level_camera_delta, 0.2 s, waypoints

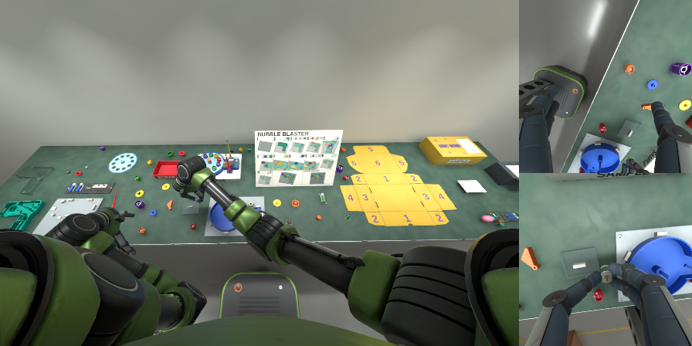R -288 710 365, 8 100 1, 100 -8 3, 8, tips 0 -13 145, 12 12 147, -12 13 147. L -480 652 192, 0 100 1, -34 -1 94, 126, tips 0 75 145, 12 -74 147, -12 -74 147. Base. Head 0 54. Camera 1565, 0 81 58, 100 0 0

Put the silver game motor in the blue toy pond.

R499500500500500500492t500509497i500493497m500492497 L499500500500500500500 B492448500
